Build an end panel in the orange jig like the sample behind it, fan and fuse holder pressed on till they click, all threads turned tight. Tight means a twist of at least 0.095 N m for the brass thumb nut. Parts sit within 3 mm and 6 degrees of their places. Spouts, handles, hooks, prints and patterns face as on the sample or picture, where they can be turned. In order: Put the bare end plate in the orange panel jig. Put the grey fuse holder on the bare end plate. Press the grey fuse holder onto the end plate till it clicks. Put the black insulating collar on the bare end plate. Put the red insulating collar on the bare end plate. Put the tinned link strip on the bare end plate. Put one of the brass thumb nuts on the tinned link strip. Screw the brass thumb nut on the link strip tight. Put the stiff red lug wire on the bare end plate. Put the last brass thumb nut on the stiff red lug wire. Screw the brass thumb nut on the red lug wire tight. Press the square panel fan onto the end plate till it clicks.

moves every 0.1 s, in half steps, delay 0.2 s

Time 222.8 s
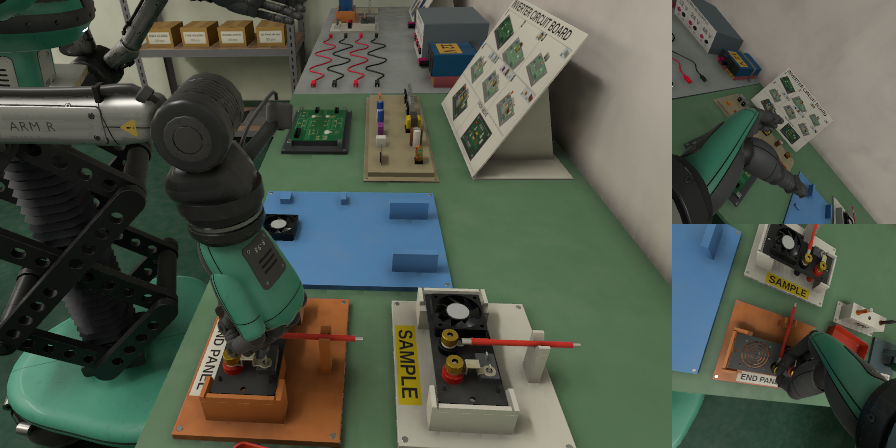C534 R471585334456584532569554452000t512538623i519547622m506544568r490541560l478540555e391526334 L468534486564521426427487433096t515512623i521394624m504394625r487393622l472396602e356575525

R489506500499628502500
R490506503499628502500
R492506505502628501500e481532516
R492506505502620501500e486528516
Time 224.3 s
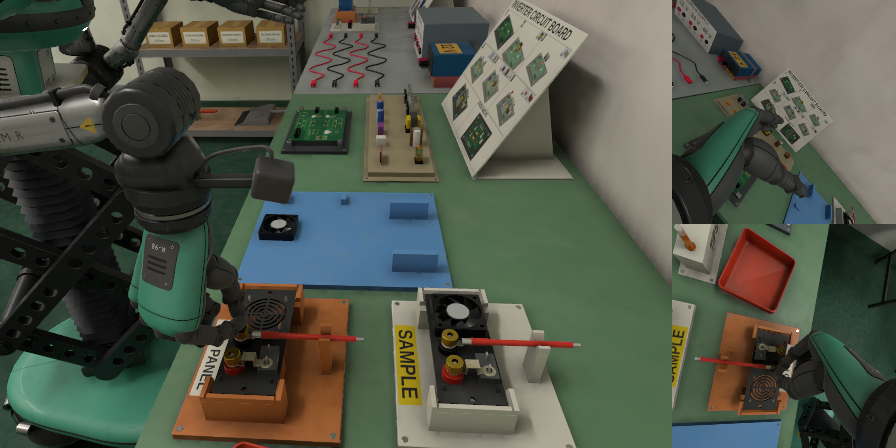C534 R470584335526584548461555426000t512539623i519551624m506544568r490541560l478540555e383536338 L468534486564521426427487433096t515512623i521394624m504394625r487393622l472396602e355574525

R505498498490436503500t502510498i501491497m500500498r500501498l501501498
Rt502509498m500500497r500501497
R500500500500496500500t501504499i499497499l501501498
Rt501500500i498500500l500501499
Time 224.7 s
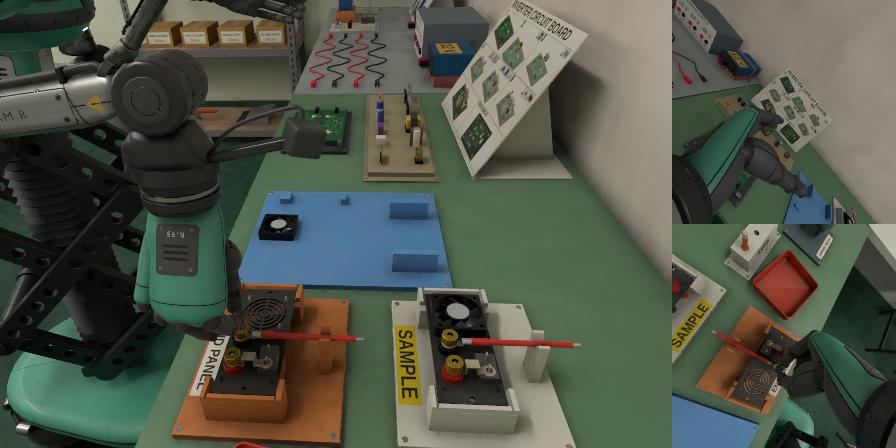C534 R471582335505587550491550414000t513542622i521550624m506544567r490542560l478540554e385532337 L468533486564521426427487433096t515512623i521394624m504394625r487393622l472396602e355574525

R502498501498490499500t501499500i499501500
R504498501494450500500t501496501i499503501m500500503r500500502l501500502e498484493
R506498502488408498500t501489501i499510501m500500506r500498504l501497503
R506498502485386494500t501486501i499514501m500500506r500498507l500499504
